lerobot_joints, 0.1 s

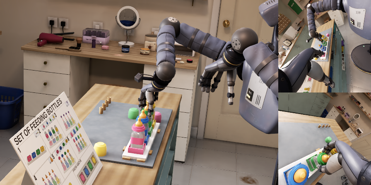R joints 113 37 -120 116 86 -103 157, 460 -239 125, 1 0 -100, 12 -99 0, 47, tips 16 15 125, 24 75 125, 6 77 125, -10 43 56, -22 41 51. L joints 95 64 -55 115 127 -90 -21, 371 200 342, 0 0 -100, -9 100 0, 96, tips 15 12 123, 21 -106 124, 4 -106 125, -13 -107 122, -28 -104 102. Torso joints 661. Camera 1022 1429 784, -28 -91 -32, -96 28 7
{"right_j1.pos": 113.1, "right_j2.pos": 36.6, "right_j3.pos": -119.7, "right_j4.pos": 116.4, "right_j5.pos": 85.5, "right_j6.pos": -102.7, "right_j7.pos": 157.2, "right_grip.pos": 49, "right_thumb_x.pos": 15.7, "right_thumb_y.pos": 14.5, "right_thumb_z.pos": 124.7, "right_index_x.pos": 23.7, "right_index_y.pos": 75.3, "right_index_z.pos": 125.3, "right_middle_x.pos": 5.7, "right_middle_y.pos": 77.1, "right_middle_z.pos": 125.4, "right_ring_x.pos": -9.8, "right_ring_y.pos": 43.0, "right_ring_z.pos": 56.1, "right_little_x.pos": -21.7, "right_little_y.pos": 41.5, "right_little_z.pos": 50.8, "left_j1.pos": 94.9, "left_j2.pos": 63.5, "left_j3.pos": -54.6, "left_j4.pos": 115.2, "left_j5.pos": 126.8, "left_j6.pos": -89.8, "left_j7.pos": -21.2, "left_grip.pos": 100, "left_thumb_x.pos": 15.1, "left_thumb_y.pos": 12.0, "left_thumb_z.pos": 123.1, "left_index_x.pos": 21.1, "left_index_y.pos": -105.7, "left_index_z.pos": 124.2, "left_middle_x.pos": 4.0, "left_middle_y.pos": -106.2, "left_middle_z.pos": 125.3, "left_ring_x.pos": -12.5, "left_ring_y.pos": -106.9, "left_ring_z.pos": 121.6, "left_little_x.pos": -28.1, "left_little_y.pos": -104.4, "left_little_z.pos": 102.2, "t1.pos": 661.0}

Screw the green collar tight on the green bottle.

{"right_j1.pos": 116.3, "right_j2.pos": 36.4, "right_j3.pos": -117.9, "right_j4.pos": 116.1, "right_j5.pos": 88.0, "right_j6.pos": -104.5, "right_j7.pos": 154.4, "right_grip.pos": 60, "right_thumb_x.pos": 15.3, "right_thumb_y.pos": 9.0, "right_thumb_z.pos": 123.7, "right_index_x.pos": 23.7, "right_index_y.pos": 82.4, "right_index_z.pos": 125.3, "right_middle_x.pos": 5.7, "right_middle_y.pos": 83.7, "right_middle_z.pos": 125.4, "right_ring_x.pos": -9.8, "right_ring_y.pos": 42.5, "right_ring_z.pos": 58.1, "right_little_x.pos": -21.2, "right_little_y.pos": 39.5, "right_little_z.pos": 52.8, "left_j1.pos": 94.9, "left_j2.pos": 63.6, "left_j3.pos": -54.6, "left_j4.pos": 115.3, "left_j5.pos": 126.9, "left_j6.pos": -89.8, "left_j7.pos": -21.2, "left_grip.pos": 100, "left_thumb_x.pos": 15.1, "left_thumb_y.pos": 12.0, "left_thumb_z.pos": 123.1, "left_index_x.pos": 21.1, "left_index_y.pos": -105.7, "left_index_z.pos": 124.2, "left_middle_x.pos": 4.0, "left_middle_y.pos": -106.2, "left_middle_z.pos": 125.3, "left_ring_x.pos": -12.5, "left_ring_y.pos": -106.9, "left_ring_z.pos": 121.6, "left_little_x.pos": -28.1, "left_little_y.pos": -104.4, "left_little_z.pos": 102.2, "t1.pos": 661.0}
